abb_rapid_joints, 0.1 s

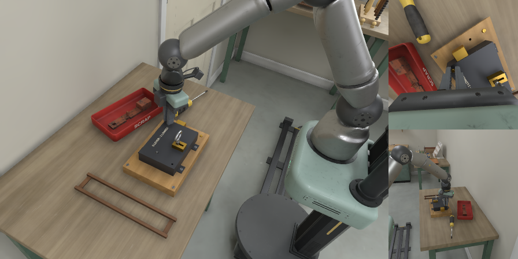R joints -14 34 12 97 -9 50 -32, 535 216 80, 0 0 -100, -89 46 0, 8. Torso joints 478. Camera 268 756 665, 22 -66 -72, -90 -43 12
MoveAbsJ [-14.3,33.7,12.5,96.8,-8.8,50.5,-32.4], vmax, fine, tool0;
g_MoveTo 7.8;
Set_torso [477.6];

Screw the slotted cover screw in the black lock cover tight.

MoveAbsJ [-19.1,33.4,6.1,96.7,-4.3,50.1,-9.4], vmax, fine, tool0;
g_MoveTo 0.0;
